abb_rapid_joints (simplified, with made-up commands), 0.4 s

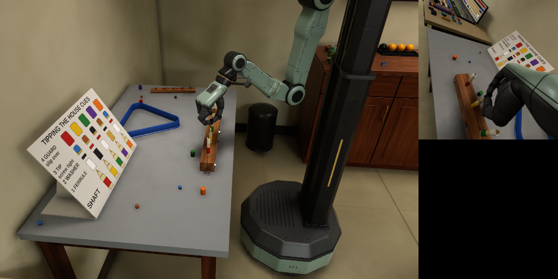R joints -29 1 127 8 -90 -10, 456 266 137, 3 2 -100, 74 67 4, 1, tips 22 41 128, 25 68 131, 8 54 76, -13 51 68. Torso joints 693. Base. Camera 345 1323 767, 9 -83 -55, -99 -11 1
MoveAbsJ [-29.1,0.6,127.5,8.3,-89.7,-10.4], v10, fine, tool0;
g_MoveTo 1.1;
Set_thumb [22.2,40.5,128.4];
Set_index [24.9,67.6,130.6];
Set_middle [7.8,53.8,75.9];
Set_ring [-13.5,51.3,67.7];
Set_torso [692.8];
Set_base [0.0,0.0,0.0];

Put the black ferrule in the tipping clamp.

MoveAbsJ [-28.9,0.4,127.4,8.6,-89.4,-10.6], v10, fine, tool0;
g_MoveTo 0.0;
Set_thumb [23.2,44.8,126.4];
Set_index [25.6,63.5,128.7];
Set_ring [-13.5,51.4,67.7];
